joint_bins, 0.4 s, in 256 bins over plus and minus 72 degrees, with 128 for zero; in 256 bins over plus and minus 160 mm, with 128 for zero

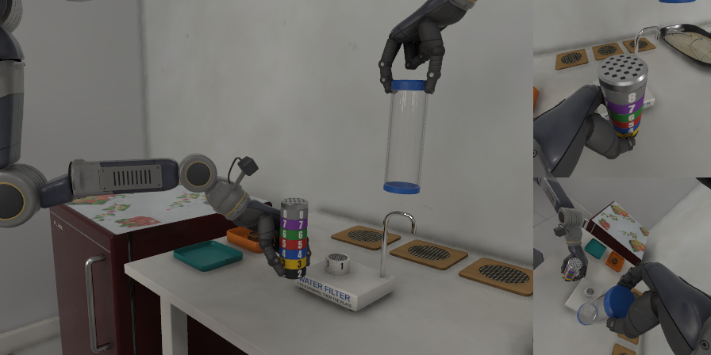R joints -9 101 91 43 -64 -116 -113, 592 -218 399, -1 0 -100, 2 100 0, 52, tips 16 13 124, 24 79 125, 7 80 126, -10 43 56, -22 42 51. L joints -24 7 -7 84 6 -44 40, 471 -77 80, 0 -54 -84, -100 0 0, 40, tips 14 -20 124, 24 -74 125, 6 -75 125, -10 -41 57, -21 -40 52. Torso joints 656. Base. Camera -76 -592 388, 67 72 -19, 73 -68 1

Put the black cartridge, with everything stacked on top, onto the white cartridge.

128 128 128 128 128 128 128 97 128 128 128 128 128 128 128 128 128 128 128 128 128 128 128 131 143 130 113 135 127 121 66 128 128 128 128 128 128 128 128 128 128 128 128 128 127 127 128 128 128 128
